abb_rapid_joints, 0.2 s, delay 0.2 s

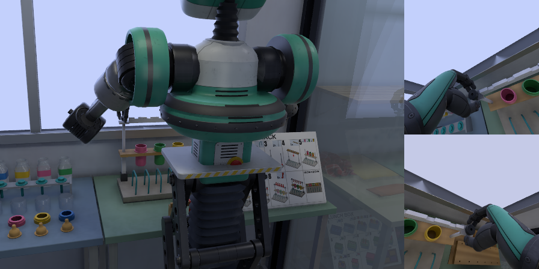R joints 47 23 -46 91 16 -89 55, 570 -125 294, -1 -2 -100, 96 -27 0, 29, tips 14 25 124, 24 68 126, 6 70 126, -9 40 60, -21 39 54. L joints 39 27 -34 95 21 -84 40, 568 174 292, -1 -2 -100, -99 -14 1, 30, tips 15 -25 124, 24 -69 126, 6 -69 125, -9 -40 59, -21 -40 54. Torso joints 440. Base. Camera -944 391 724, 89 -33 -31, -32 -94 6
T_ROB_R: MoveAbsJ [46.6,22.9,-45.8,90.8,16.3,-89.4,54.8], vmax, fine, tool0;
T_ROB_R: g_MoveTo 29.3;
T_ROB_R: Set_thumb [14.3,25.0,124.5];
T_ROB_R: Set_index [24.1,68.2,125.7];
T_ROB_R: Set_middle [6.1,70.3,125.7];
T_ROB_R: Set_ring [-9.4,39.6,60.0];
T_ROB_R: Set_little [-21.5,39.1,54.3];
T_ROB_L: MoveAbsJ [39.0,27.3,-34.2,94.6,20.7,-83.7,40.4], vmax, fine, tool0;
T_ROB_L: g_MoveTo 29.6;
T_ROB_L: Set_thumb [15.3,-24.5,124.1];
T_ROB_L: Set_index [23.7,-69.1,125.5];
T_ROB_L: Set_middle [6.1,-69.0,125.1];
T_ROB_L: Set_ring [-9.3,-40.0,59.4];
T_ROB_L: Set_little [-21.3,-40.5,54.0];
Set_torso [440.3];
Set_base [0.0,0.0,0.0];

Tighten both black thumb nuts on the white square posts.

T_ROB_R: MoveAbsJ [47.1,32.3,-44.0,89.9,45.6,-69.7,11.3], vmax, fine, tool0;
T_ROB_R: g_MoveTo 35.8;
T_ROB_R: Set_thumb [14.4,21.7,124.4];
T_ROB_R: Set_index [24.0,72.6,125.6];
T_ROB_R: Set_middle [6.1,72.5,125.5];
T_ROB_R: Set_ring [-9.4,39.5,62.8];
T_ROB_R: Set_little [-21.6,39.0,57.1];
T_ROB_L: MoveAbsJ [44.6,14.5,-37.3,83.1,-0.4,-105.2,74.3], vmax, fine, tool0;
T_ROB_L: g_MoveTo 35.8;
T_ROB_L: Set_thumb [15.3,-21.3,124.2];
T_ROB_L: Set_index [23.8,-72.4,125.5];
T_ROB_L: Set_middle [6.1,-72.1,125.1];
T_ROB_L: Set_ring [-10.3,-40.0,62.9];
T_ROB_L: Set_little [-21.4,-40.2,56.7];
